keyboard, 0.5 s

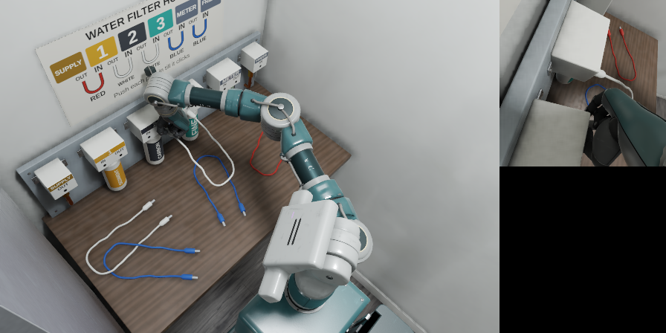R -176 959 748, -44 89 -15, 78 46 43, 0, tips 8 38 103, 18 58 107, 6 45 62, -10 43 56, -22 42 51. Base. Camera 1916, 8 83 55, 100 -9 0

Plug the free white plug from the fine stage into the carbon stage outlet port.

> d1 f2 w2 B 0 0 0.1
